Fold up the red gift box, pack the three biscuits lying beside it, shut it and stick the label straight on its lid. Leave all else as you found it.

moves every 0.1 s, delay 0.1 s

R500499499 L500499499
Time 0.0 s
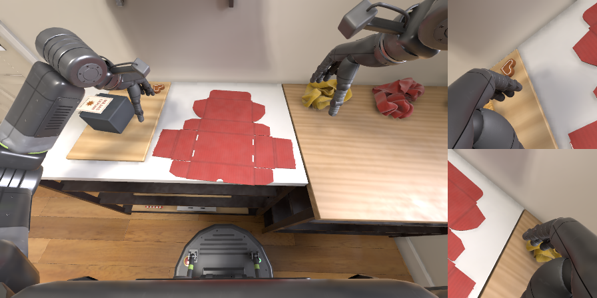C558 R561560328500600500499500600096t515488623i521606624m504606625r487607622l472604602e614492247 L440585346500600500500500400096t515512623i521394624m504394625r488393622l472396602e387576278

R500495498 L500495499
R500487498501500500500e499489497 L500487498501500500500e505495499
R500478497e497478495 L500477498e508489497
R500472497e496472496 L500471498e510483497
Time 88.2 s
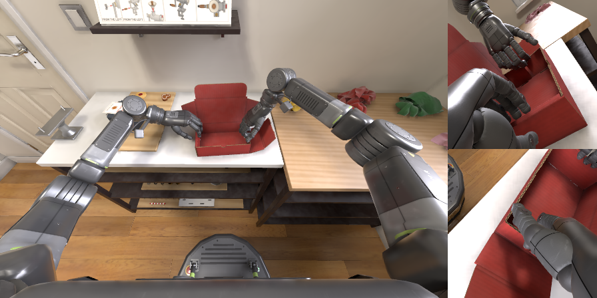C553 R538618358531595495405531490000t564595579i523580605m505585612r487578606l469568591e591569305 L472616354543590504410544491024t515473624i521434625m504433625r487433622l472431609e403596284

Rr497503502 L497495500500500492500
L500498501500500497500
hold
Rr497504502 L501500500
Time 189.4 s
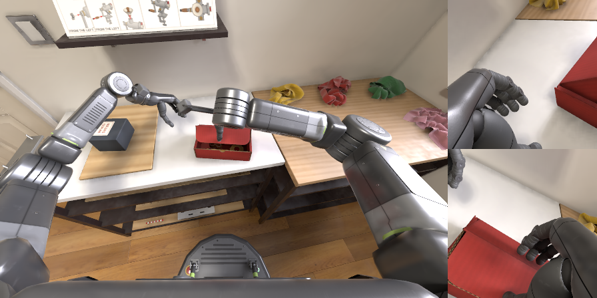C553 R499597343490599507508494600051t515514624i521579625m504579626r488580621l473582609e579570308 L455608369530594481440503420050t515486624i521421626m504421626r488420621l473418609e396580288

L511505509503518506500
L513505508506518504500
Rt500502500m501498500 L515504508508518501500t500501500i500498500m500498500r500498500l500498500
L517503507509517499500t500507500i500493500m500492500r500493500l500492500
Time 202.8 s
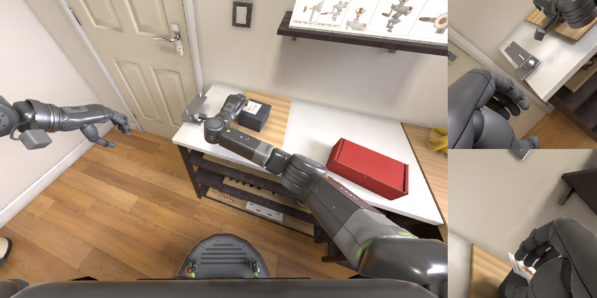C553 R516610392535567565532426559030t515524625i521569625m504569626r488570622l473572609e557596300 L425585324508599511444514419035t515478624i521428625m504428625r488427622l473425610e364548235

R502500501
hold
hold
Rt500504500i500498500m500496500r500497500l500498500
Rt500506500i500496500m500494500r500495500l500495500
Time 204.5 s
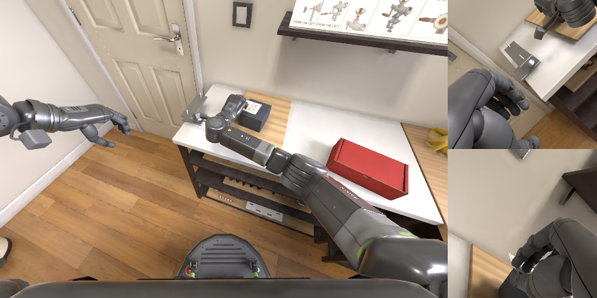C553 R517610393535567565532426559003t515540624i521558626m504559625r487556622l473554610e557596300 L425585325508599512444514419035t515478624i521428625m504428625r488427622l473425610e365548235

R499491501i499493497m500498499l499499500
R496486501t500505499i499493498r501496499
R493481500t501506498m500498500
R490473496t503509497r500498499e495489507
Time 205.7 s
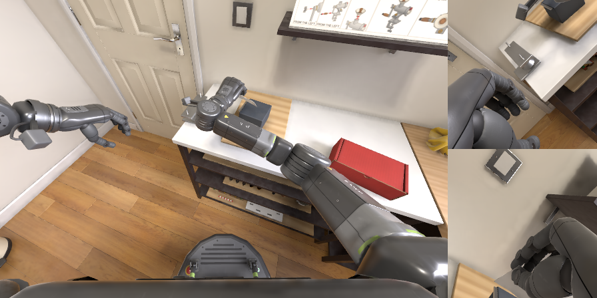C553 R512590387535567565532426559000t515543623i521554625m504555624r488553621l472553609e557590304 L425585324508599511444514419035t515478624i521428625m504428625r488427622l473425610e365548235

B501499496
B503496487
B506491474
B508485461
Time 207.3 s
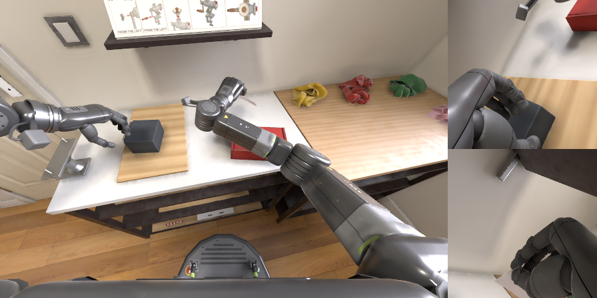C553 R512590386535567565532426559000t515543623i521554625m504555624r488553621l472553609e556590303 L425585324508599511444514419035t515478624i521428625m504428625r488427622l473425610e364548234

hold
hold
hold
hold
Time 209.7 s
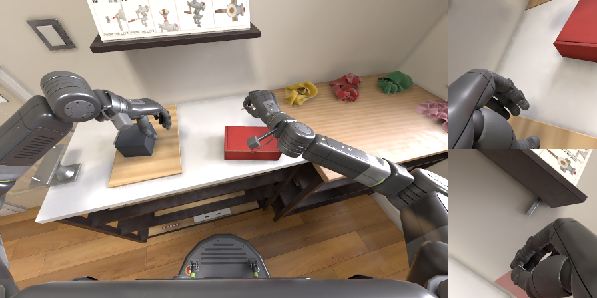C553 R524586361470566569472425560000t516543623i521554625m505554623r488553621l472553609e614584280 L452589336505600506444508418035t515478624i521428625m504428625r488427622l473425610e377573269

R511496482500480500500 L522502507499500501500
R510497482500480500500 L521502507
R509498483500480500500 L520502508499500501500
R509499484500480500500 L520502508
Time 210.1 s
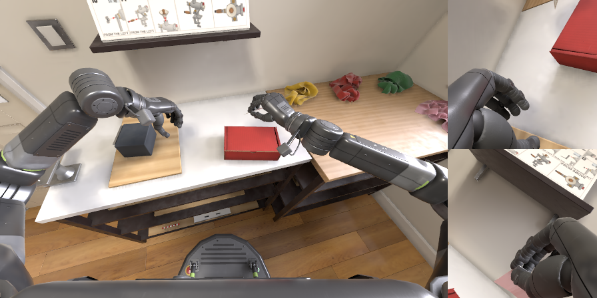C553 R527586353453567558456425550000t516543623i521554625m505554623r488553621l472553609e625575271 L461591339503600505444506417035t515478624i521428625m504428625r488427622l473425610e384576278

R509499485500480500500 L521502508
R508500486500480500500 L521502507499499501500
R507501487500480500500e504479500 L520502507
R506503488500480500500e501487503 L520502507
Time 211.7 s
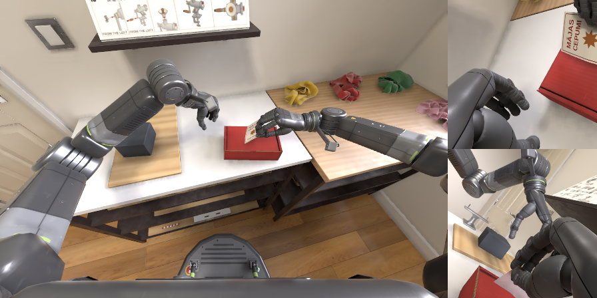C553 R533599340426567503433426500000t516543623i521554625m505554623r488552621l472553609e623563279 L488594350500600501445500417035t515478624i521428625m504428625r488427622l473425610e410579299

hold
hold
R497499499 L499500500
hold
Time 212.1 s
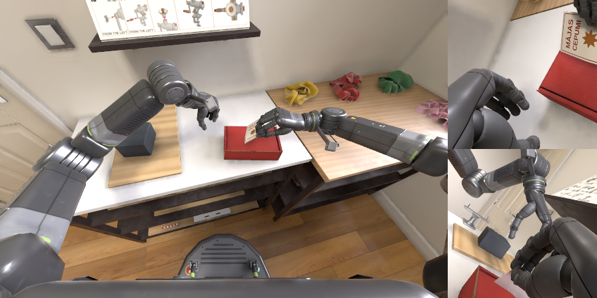C553 R533599340426567503433426500000t516543623i521554625m505554623r488552621l472553609e623563279 L489595350500600500445500417035t515478624i521428625m504428625r488427622l473425610e410579299

hold
hold
R500508500500495500500 L505500498500492500500
R501518500500492500500 L511502496500484500500
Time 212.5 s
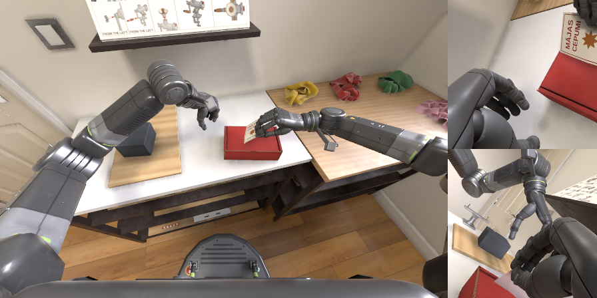C553 R533600340426567502433426499000t516543623i521554625m505554623r488552621l472553609e622563280 L489595350500600500448500414035t515478624i521428625m504428625r488427622l473425610e411579300

R501520500500494500500 L514503496500481500500
R502517500 L514503496500480500500
R502513499 L514502495501480500500
R503511499 L514503495501481500500
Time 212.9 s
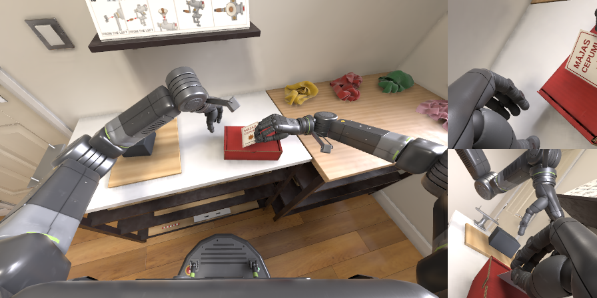C553 R534608340425567498433425495000t516543623i521554625m505554623r488552621l472553609e619567283 L495597349500600500474500403035t515478624i521428625m504428625r488427622l473425610e419580303

R502509499 L514503496500481500500
R502506500 L513503497500482500500
R500503499m500497498r500497499 L508501498500488500500e516498505
hold
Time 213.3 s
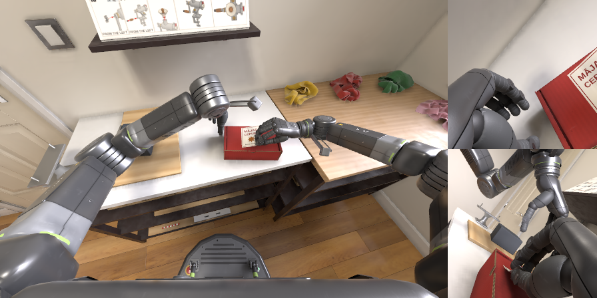C553 R535611340425567498433425495000t516543623i521554625m505554623r488552621l472553609e618568283 L500598348500600501496501400035t515478624i521428625m504428625r488427622l473425610e427581305

hold
hold
hold
hold
hold
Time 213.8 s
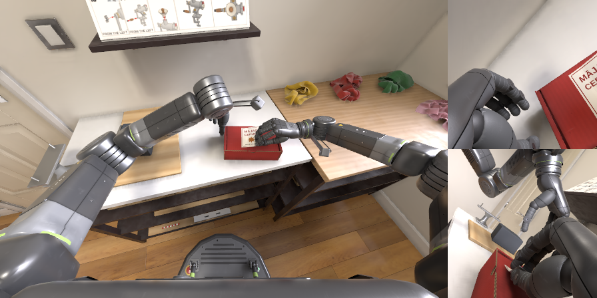C553 R535611340426567498433426495000t516543624i521554625m505553623r487551621l472553609e618569283 L500598348500600500498500400035t515478624i521428625m504428625r488427622l473425610e429581305

R500498499
Rt503512496m500499500
hold
hold
R499499499500499500500 L517502498e514496504
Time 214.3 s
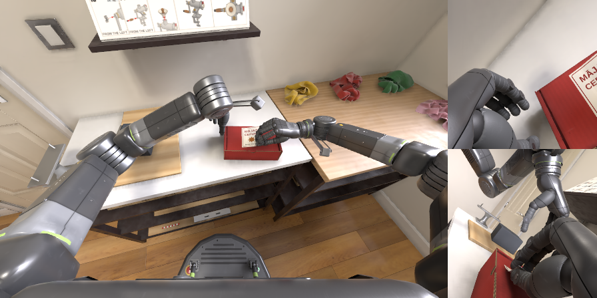C553 R535611340426567498433426495000t516543624i521554625m505554623r487551621l472553609e618569283 L500598348500600500498500400035t515478624i521428625m504428625r488427622l473425610e429581305

R500499499500498500500 L534506498e525488509
R500499500500498500500 L543509498e530481511
R501499500500498500500 L540513499e530486508
L535519499e529498502
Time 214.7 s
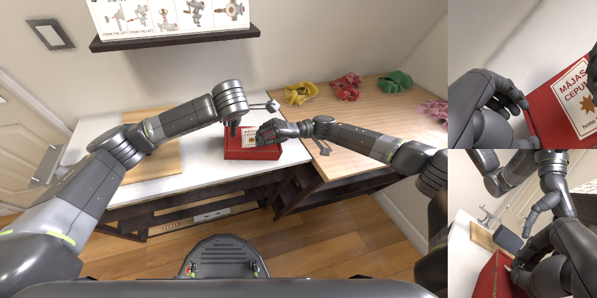C553 R535611340426567496434425494000t516543624i521554625m505554623r487551621l472553609e618569284 L512601347500600500498500400035t515478624i521428625m504428625r488427622l473425610e437576308

L529526499
R498499499 L516524499
L505520499
L499517500
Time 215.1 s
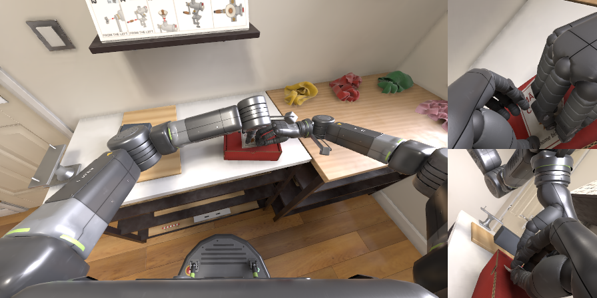C553 R535611340426567495434425493000t516543624i521554625m505554623r487551621l472553609e617569284 L524611348499600500498500400035t515478624i521428625m504428625r488427622l473425610e446578308

L498517499
L499514498
hold
Li501497502
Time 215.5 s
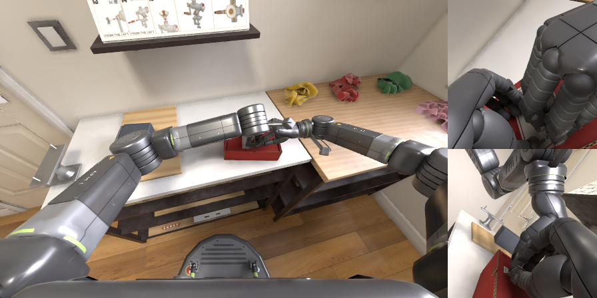C553 R535612341426567495434426493000t516542624i521553625m505554623r487551621l472553609e617569285 L524614349501600503498503400035t515479624i520430624m504428625r488427622l473425610e447581308

Rt501510496i499493497 Li502496502
Rt500503499i500497499m500499500r500499500 L498513498m500500501
Rt500499500i500501500m500501500r500501500l500501500 Li502495501
Rt500499500m500502500r500502500l500502500
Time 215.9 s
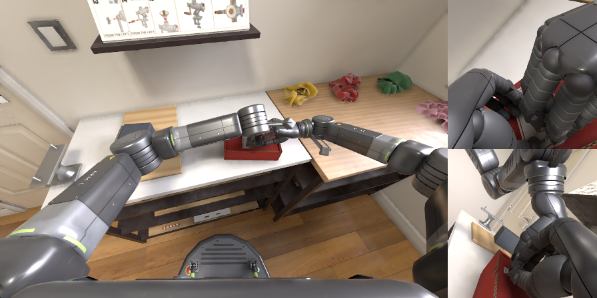C553 R535611341426567495434425493000t516542624i521554625m505554623r487551621l472553609e617569285 L525614349501600503498503400035t515479624i520431625m504428625r488427622l473425610e447581308

Rt500498500i500502500m500503500r500503500l500503500 Li502494501
Rt500497500i500503500m500503500r500503500l500503500 Lt499499500i503494502
Rt500492500i500506500m500506501r500507500l500506500 Li503493502
Rt499491500r500508500l500508500 Lm499499501
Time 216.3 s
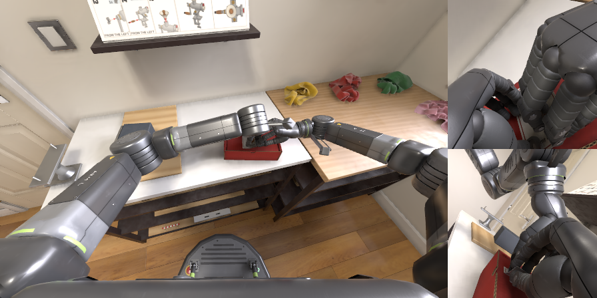C553 R535611341426567495434425493001t516540624i521556625m505556623r487554621l472556609e617569285 L524614349501600503498503400035t516479624i520430625m505428625r488427622l473425610e447581308

Rt499491500i500504500m500503501 Li503492502
Rt498494500m499501501l500504500 Lm499499502
R501499501t498496500 Lt498499501
R503498499500502500500 Li502492501
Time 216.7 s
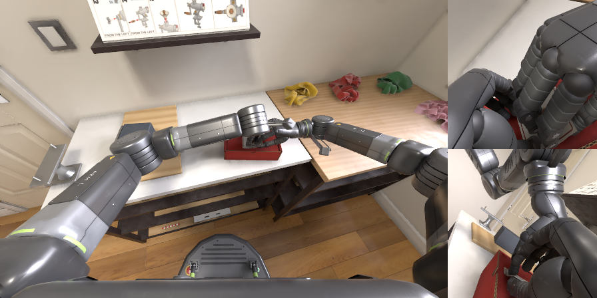C553 R535611341426567495434425493016t516530624i521561625m504561624r487562621l472563609e617569285 L525614349501600503498503400034t516478624i521429625m504428625r488427622l473425610e447581308

R506497496500503499500t499499500 Lt498499500
R508498494
R510498492500501500500t502501500 Lm500498501
R513497489t505502500 Lm500497501
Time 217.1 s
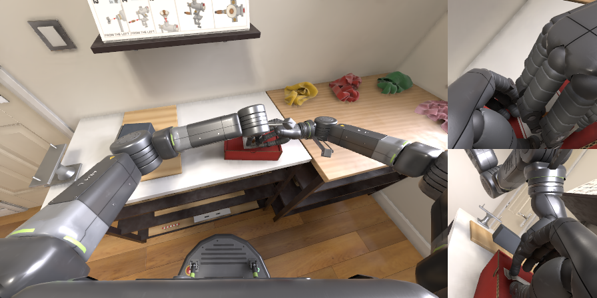C553 R536611340426567498433426495019t510528624i521561625m504561625r487562621l472564609e620568283 L525614349501600503498503400034t515478625i522427625m504430626r488427622l473425610e447581308

R518494486t506499500i500504500m500504500r500504501l500504500 L498513498497500502500t499500500i501494501m500496501
R525486485500500497500t502493500i500510500m500510500r500510501l500509500 Lm500496501
R533479484500500494500t500488500i500515500m500515500r501512500l500512500 L498513499t499501500i500495501m500496501
R539476488500500492500t500484500i500517500m500517500r501512500l500515500 Lt499502500
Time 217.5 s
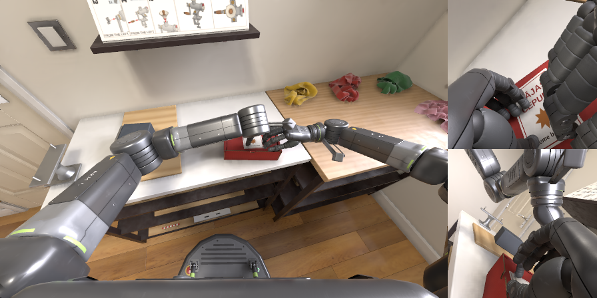C553 R543608334426568498432427495024t515527624i521566625m504565625r487566622l472568610e625566276 L525614349501600503499503400034t514477624i522427625m504429625r488427622l473425610e447581308

R542477494500500493500t500487500i500513500m500514500r500513500l500514500 Lt500502500m500496501
R543480503500499494500r500510500 L497509499t500503500i500496501
R545483509500499495500 L499505499
R545484512500500495500 L505504500i500498501m500497501
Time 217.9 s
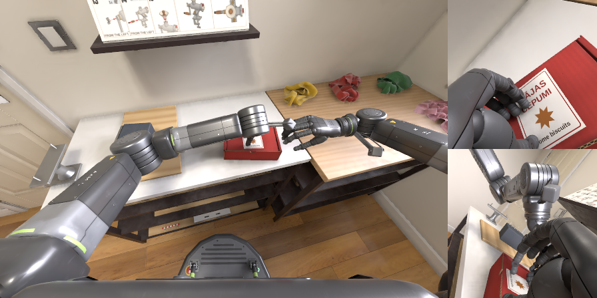C553 R563599332434575499425434494058t515510624i521583625m504584625r488583622l472586610e631557267 L524614349501600503498503400037t514478624i521425625m504427625r488427622l473425610e447581308

R541485511500500495500 L512504500t501500500
R526490507 L517505498e518496501
L519505498i501498501e518491503
Re500496501 L519505498i501499501m500500501e517487503
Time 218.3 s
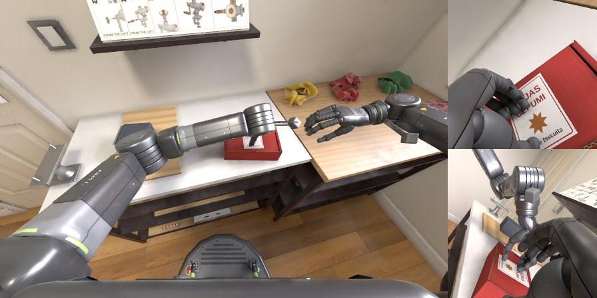C553 R578594335438578499422438494059t515510624i521584625m504585625r488584622l472586610e631556266 L529613348500600502499502400038t515479624i520426626m504426626r488427622l473425610e451579308

L517505500e516484503
R499499500 L511505510i501500500e512479505
L504505520m501500500e506477506
L492505518e495485505
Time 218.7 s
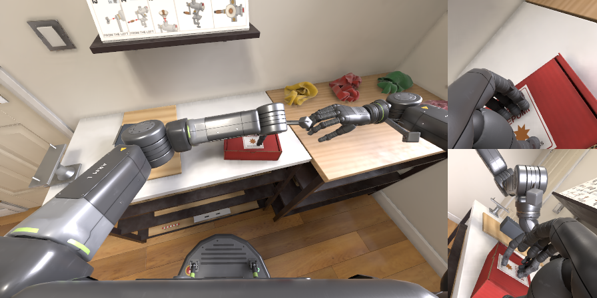C553 R578594335438579499422438494059t515510624i521584625m504585625r488584622l472586610e631555267 L536613351500600502498502400034t515479624i521431625m504429625r488427622l473425610e457569311

L482504509i501494501m500497501
L475504503i501493501
L474505500i500493501m499497501
L474505500
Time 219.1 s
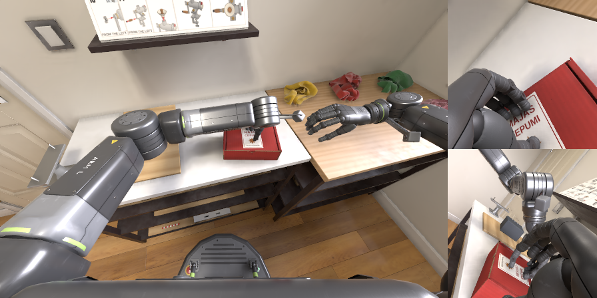C553 R577594335438578499422438494059t515510624i521584625m504585625r488584622l472586610e631554267 L531613354500600502498502400035t515479624i522429625m504429625r488427622l473425610e451568311

L476505499i499496501
L483505500
hold
Li498499500
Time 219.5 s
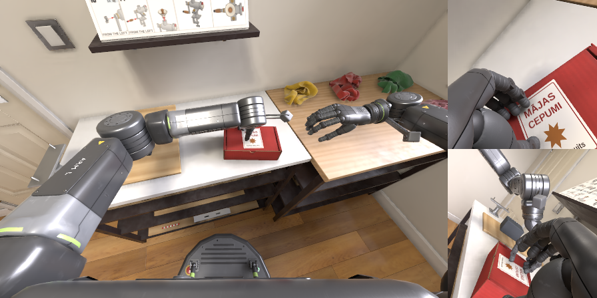C553 R577594335438579499422438494059t515510624i521584625m504585625r488584622l472586610e631554267 L523613355501600502498502400037t515479624i522426626m504427626r488427622l473425610e444568312

Li498500500
hold
Li498501500m500499500
Li499501500
R498499500
Li499502500
hold
Li500502500
hold
Li500503500
L497499497t500506500i500496500m500493500r500494500l500493500
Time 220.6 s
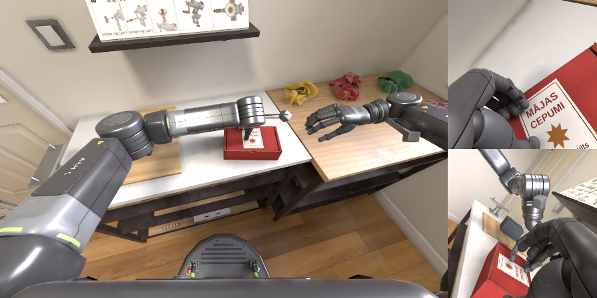C553 R577594335438579499422438494059t515510624i521584625m504585625r488584622l472586610e631554267 L523613355500600502498502400037t515479624i521426625m504427625r488427622l473425610e444568312

L497488497t500512500i499488500m500485500r500488500l501491500
L490474498i499486500
L477463499i500492500m500495500l500494500e482479503
L467463498500502500500i501499500
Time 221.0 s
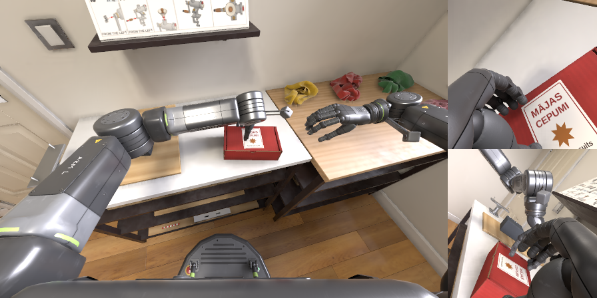C553 R577594334438578498422438494059t515510624i521584625m504585625r488584622l472586610e631554266 L522608354500600501498501400058t515488624i520416626m504415625r488417622l473417610e443566311

L465468497500506500500i501502500m500502500
L467476494499510500500
L469483492499515500500
L471490489500518500500
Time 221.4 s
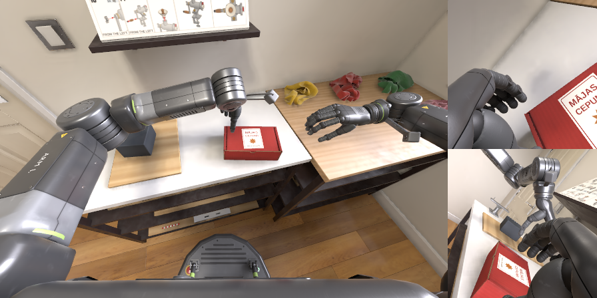C553 R577594335438579499422438494059t515510624i521584625m504585625r488584622l472586610e631554266 L508596353500600501490501400060t515491624i521415626m504415625r488415622l473413610e429560311

L470494487500519500500
L469497485500518500500
L468499483499518500500e459499481
L468502482499519500500
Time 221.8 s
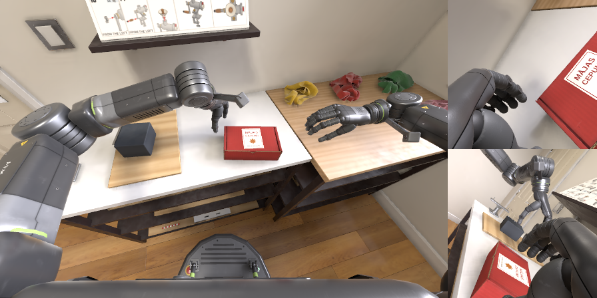C553 R578594335438578498422438494059t515510624i521584625m504585625r488584622l472586610e631554266 L496593348500600501465501406060t515491624i521415626m504415625r488415622l473413610e412560305

L468502482500519500500
L467503481500519500500
L467502481500518500500
L467502482499518500500
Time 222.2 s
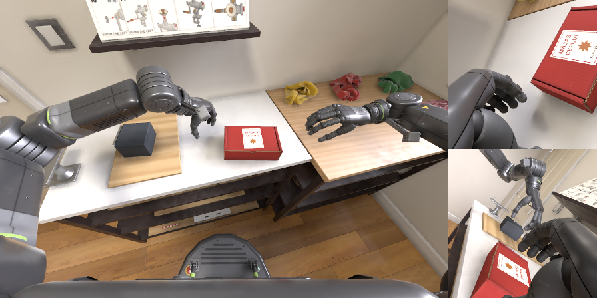C553 R578594335438578499422438494059t515510624i521584625m504585625r488584622l472586610e631554266 L484594341500600501441501419060t515491624i521415626m504415625r488415622l473413610e396561296

L468501483499519500500
L476500487500515500500
L487499493
hold
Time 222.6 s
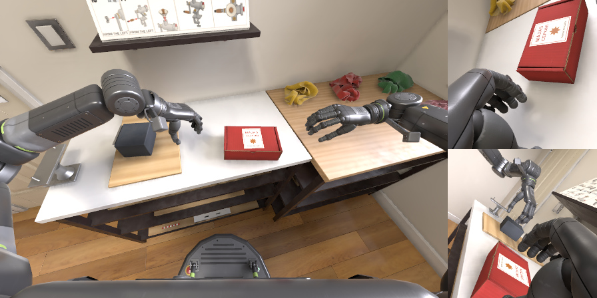C553 R578594335438579499422438494059t515510624i521584625m504585625r488584622l472586610e631555267 L472595335500600501423501436060t515491624i521415626m504415625r488415622l473413610e384561284

L500500499
hold
hold
hold
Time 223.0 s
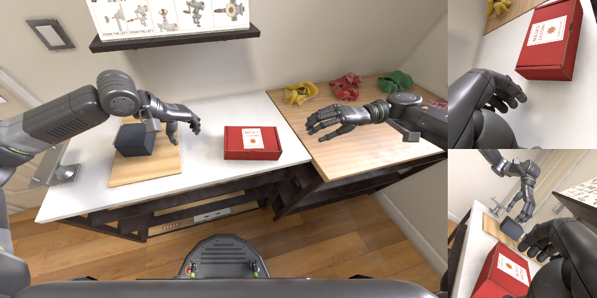C553 R578594335438579498422438494059t515510624i521584625m504585625r488584622l472586610e631555267 L471595334500600501422500437060t515491624i521415626m504415625r488415622l473413610e383561284

L499499498
R499499499
hold
hold
hold
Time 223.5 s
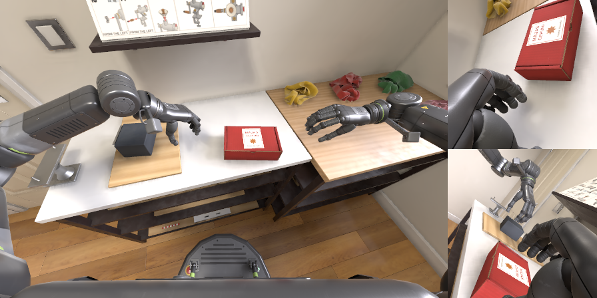C553 R578594335438579499422438494059t515510624i521584625m504585625r488584622l472586610e631555267 L471595334500600501422500437060t515491624i521415626m504415625r488415622l473413610e383561284

hold
hold
hold
hold
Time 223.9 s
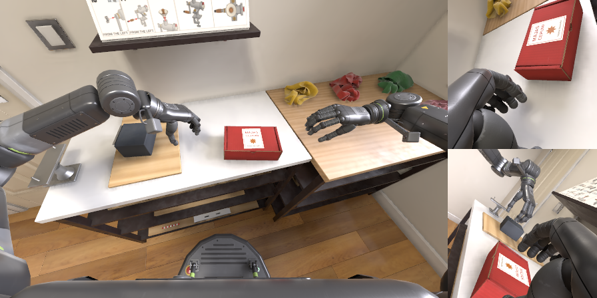C553 R578594335438579498422438494059t515510624i521584625m504585625r488584622l472586610e631555267 L471595334500600501422500437060t515491624i521415626m504415625r488415622l473413610e383561284

done
